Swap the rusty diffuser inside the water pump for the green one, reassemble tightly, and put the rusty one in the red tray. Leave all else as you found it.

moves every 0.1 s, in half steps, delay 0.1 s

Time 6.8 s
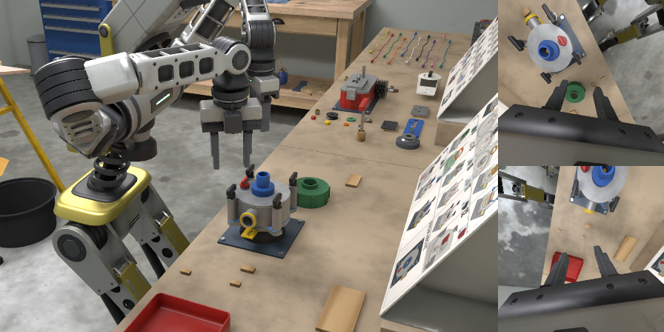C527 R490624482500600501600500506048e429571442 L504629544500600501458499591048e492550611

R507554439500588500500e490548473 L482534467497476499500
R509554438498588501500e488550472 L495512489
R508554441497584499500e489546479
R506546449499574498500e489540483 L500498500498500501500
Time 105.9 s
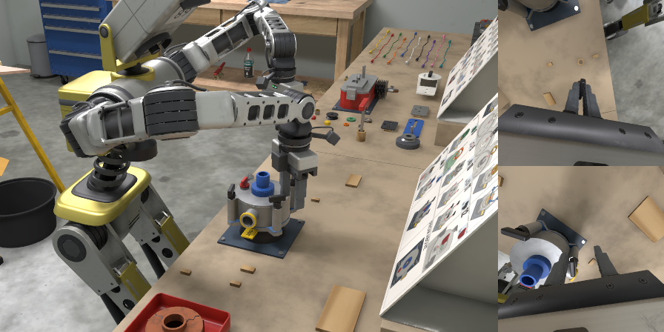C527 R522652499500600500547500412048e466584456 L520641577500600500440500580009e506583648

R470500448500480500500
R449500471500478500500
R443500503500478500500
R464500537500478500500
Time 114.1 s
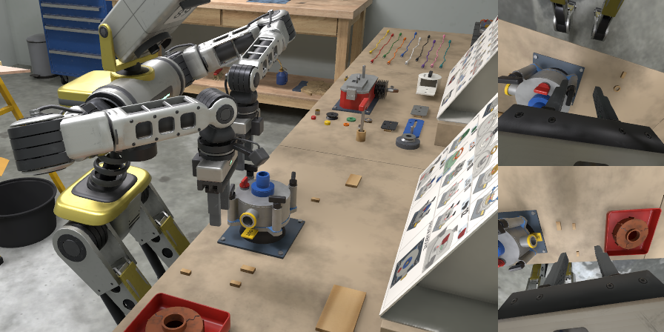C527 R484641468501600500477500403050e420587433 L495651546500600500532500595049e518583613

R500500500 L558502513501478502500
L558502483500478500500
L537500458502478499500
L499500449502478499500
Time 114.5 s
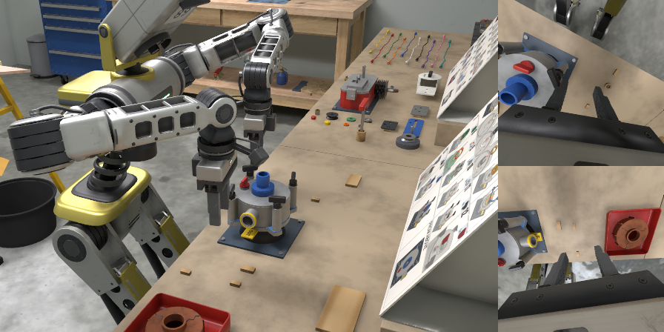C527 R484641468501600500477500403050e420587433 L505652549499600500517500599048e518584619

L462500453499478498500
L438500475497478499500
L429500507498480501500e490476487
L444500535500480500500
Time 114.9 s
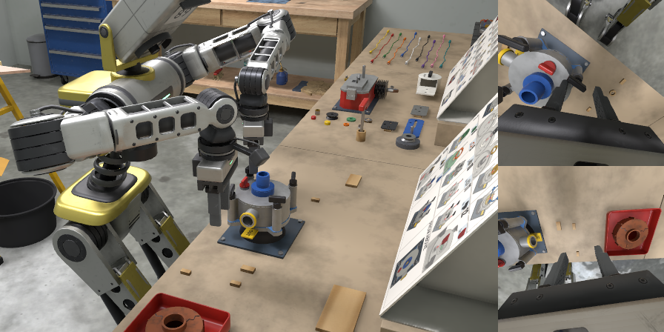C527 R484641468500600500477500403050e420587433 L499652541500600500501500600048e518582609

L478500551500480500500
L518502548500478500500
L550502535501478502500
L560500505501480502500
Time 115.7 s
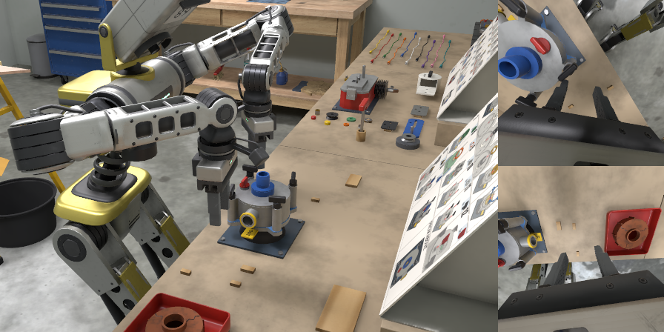C527 R484641468501600500477500403050e420587433 L503652546499600500470500595047e517581615

L431500479499480498500
L436500511499480498500
L463500539500480500500
L498502553499478503500
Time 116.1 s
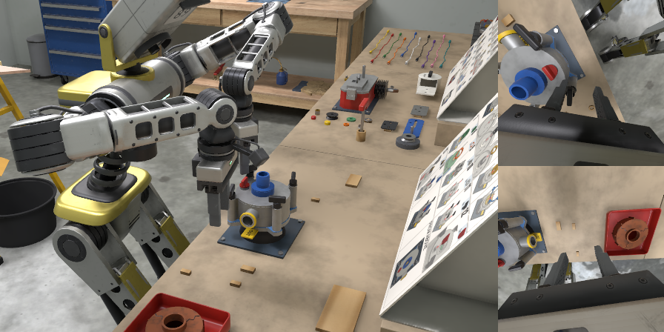C527 R484641467501600500477500403050e420587433 L491652541501600500456500590048e515577606

L532502551501478502500
L553500528500478500500
L558500495500478500500
L536500463502480499500e502498468
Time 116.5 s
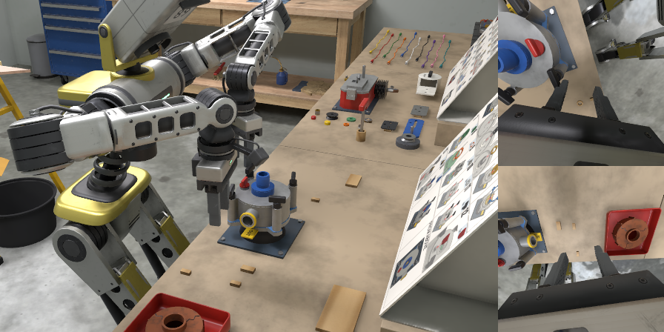C527 R484641468501600500477500403050e420587433 L496652550500600499442500582048e515577617

L505502440502480499500e499490437
L472500440500478500500e493486432
L444500455500478500500
L437500485499480498500
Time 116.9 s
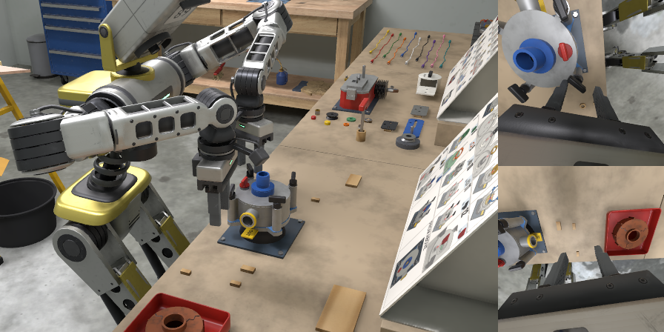C527 R484641468500600500477500403050e420587433 L498652540499600500430500571048e515576607

L450500522499480498500
L478500549498480501500
L513500558501478502500
L537502545501478502500
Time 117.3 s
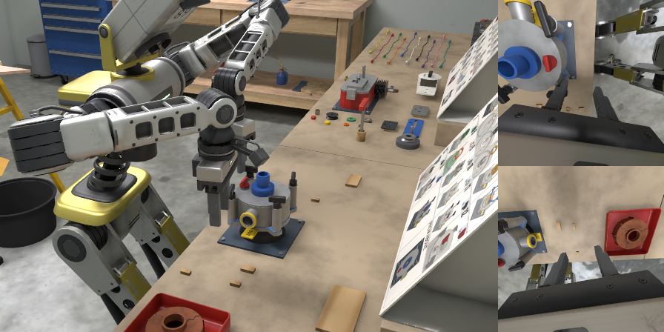C527 R484641468501600500477500403050e420587433 L488652542500600499420501560048e513573606

L554502518500478500500
L548500482500480500500
L528500447502480499500e498496452
L495500432500484500500e493490429
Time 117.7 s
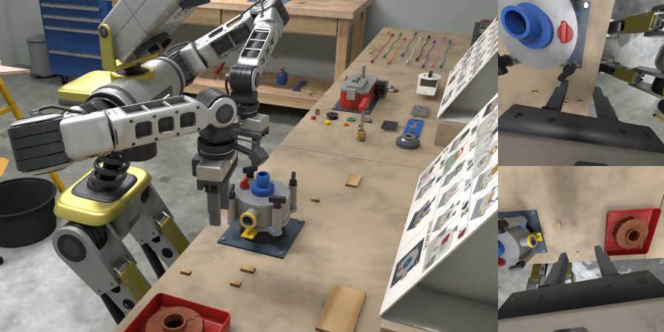C527 R484641468501600500477500403050e420587433 L497653547500600500411500546047e514574613

L464500438
L473500467500498500500
L519500507
L544500525
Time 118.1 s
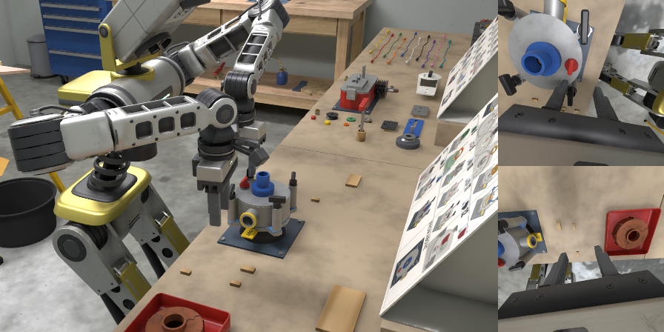C527 R484641467501600500477500403050e420587433 L493653535500600500408500540048e512573600

L529500517
L508500505
hold
hold
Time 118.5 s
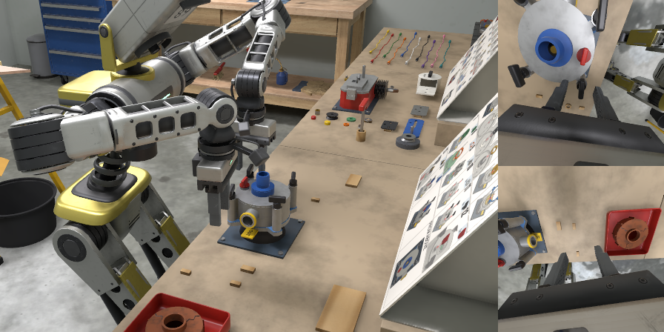C527 R484641468501600500477500403050e420587433 L499653538500600500408500540048e514574605

hold
L500500500500500500460
L500500500500500500460
L498500501500500500460
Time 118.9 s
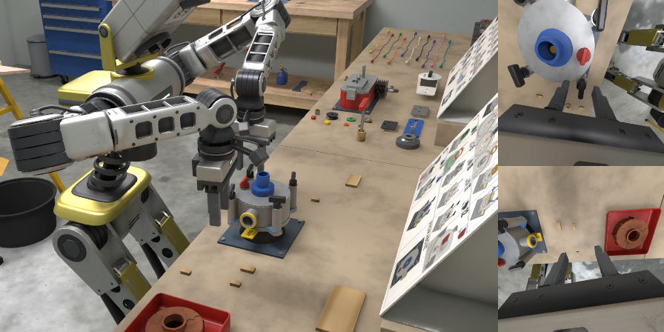C527 R484641468501600500477500403050e420587433 L499653539500600500408500540027e514574605

L500500500499500498487
L500500500500506500500
L500500500500538500500
L500500500500574500500
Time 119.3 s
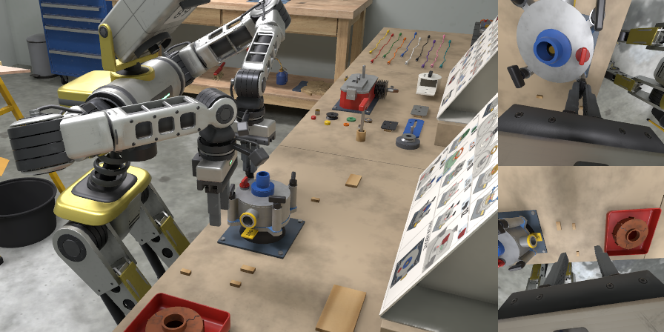C527 R484641468501600500477500403050e420587433 L499653539500600500410500544009e514574605

L500500500500592500500e511522503
L500500500498594501500
L500500500498594501500
L500500500498596501500
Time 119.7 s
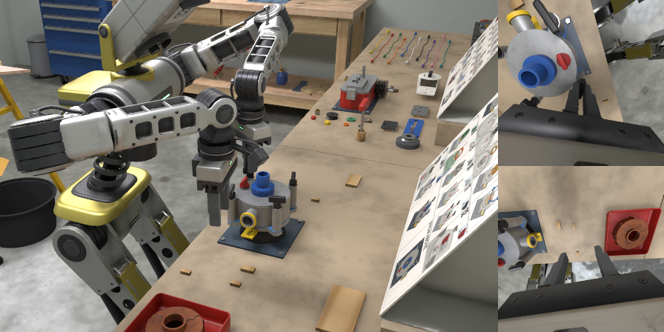C527 R484641468501600500477500403050e420587433 L499653539500600500456500590009e516579606

L500500500500596500500e508520502
L500500500500590500500
L500500500500560500500
L500500500500528500500
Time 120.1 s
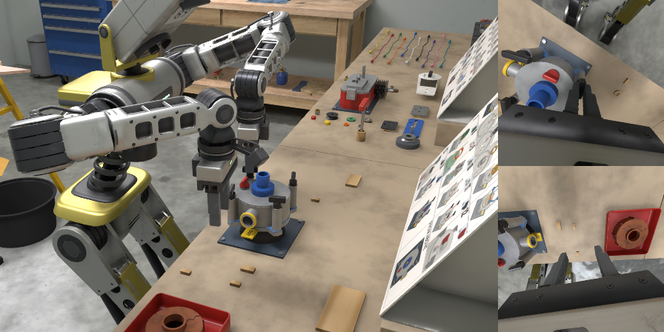C527 R484641468501600500477500403050e420587433 L499653539500600500516500599009e518583607

hold
hold
L500500500500506500527
hold
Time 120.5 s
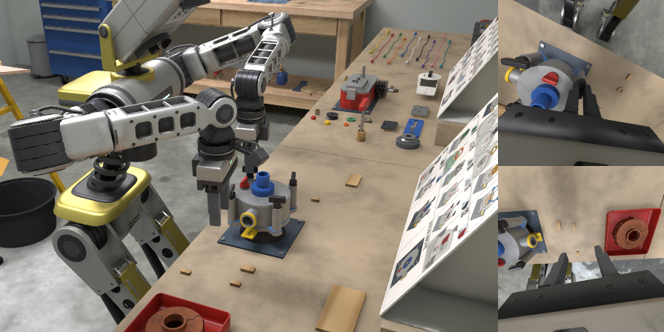C527 R484641468501600500477500403050e420587433 L499653539500600500521500598009e518584607

hold
hold
L500494500
L501470502
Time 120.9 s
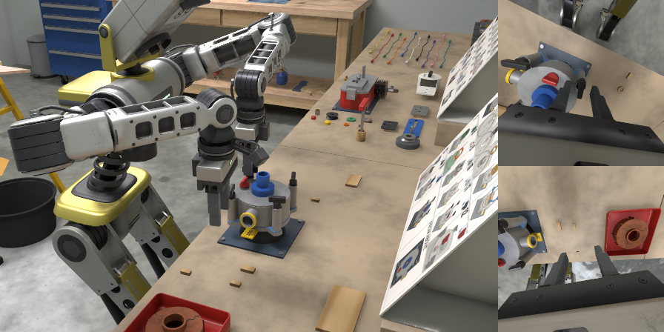C527 R484641468501600500477500403050e420587433 L499653539500600500523500597036e519584607

L507446507500500500514
L528444534e491478550
L552458562e492490578
L570478582e493508594
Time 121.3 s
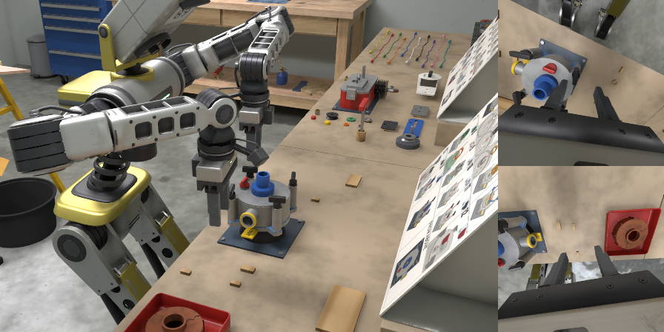C527 R484641467501600500477500403050e420587433 L503643543500600500523500597050e517581612

L577492589e490522598
L579498592e485526594
L578500591e481526587
L569500580e479520569
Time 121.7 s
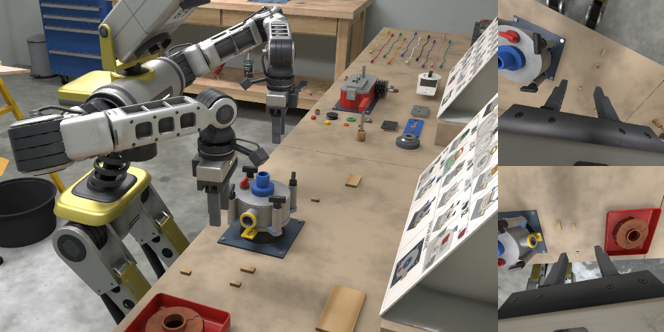C527 R484641468500600500477500403050e420587433 L519641562499600500523501597050e515584632

L556500564
L532500537
L510500513
hold
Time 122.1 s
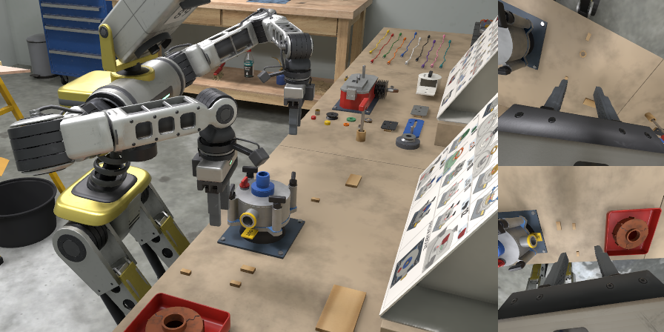C527 R484641468500600500477500403050e420587433 L529641574499600500523500597050e511588644

hold
hold
hold
hold
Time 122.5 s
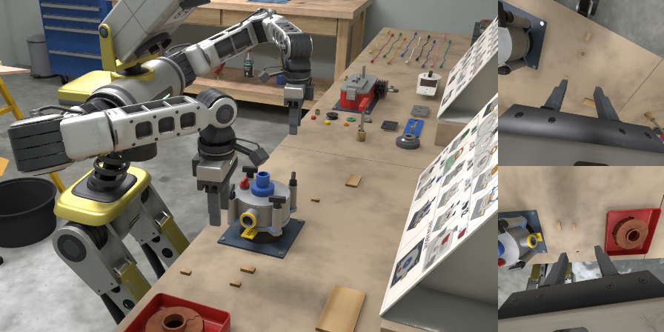C527 R484641468501600500477500403050e420587433 L529641574500600500523500597050e511588643

hold
hold
hold
hold
